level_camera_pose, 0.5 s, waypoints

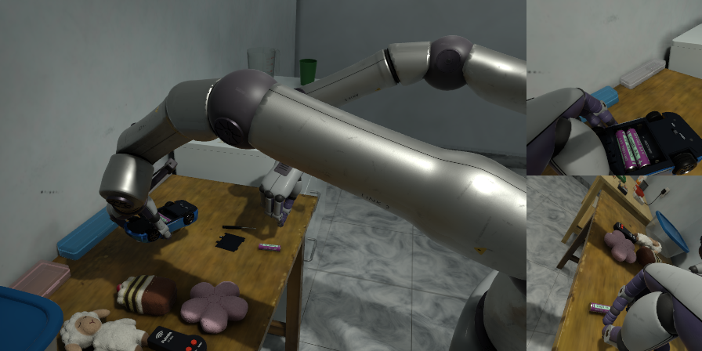R 37 553 824, -8 99 10, -62 3 -79, 0, tips 17 44 135, 23 57 136, 6 33 81, -11 28 72. L -243 534 775, 28 91 32, 77 -1 -64, 67, tips 16 -3 137, 26 -85 138, 5 -87 137, -15 -85 134. Camera 612, 0 47 88, 100 0 0
R509638456492599510438503421000t500500500i500500500m500500500r500500500 L439634444528591532577499436067t500500500i500500500m500500500r500500500

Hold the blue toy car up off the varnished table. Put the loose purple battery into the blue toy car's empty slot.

R511636458495599511435505424000t499501501i500500501m500504517r500502516 L441632444530590531574498433052t501471499i498518497m500507499r500504499
